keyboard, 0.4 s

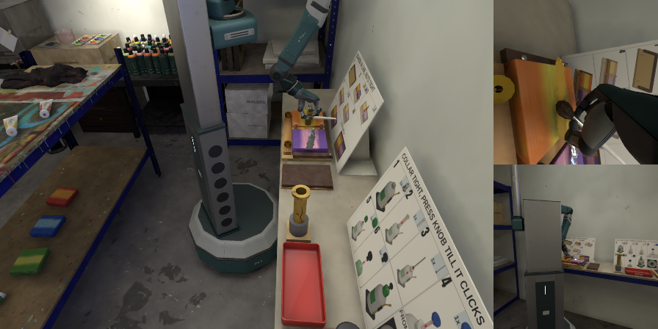R 228 670 1078, 13 85 -51, 95 3 30, 1, tips 18 34 106, 19 55 107, 7 45 63. Base. Camera 735, -4 64 77, 100 6 0

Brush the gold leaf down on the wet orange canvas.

> d1 r12 w5 x1
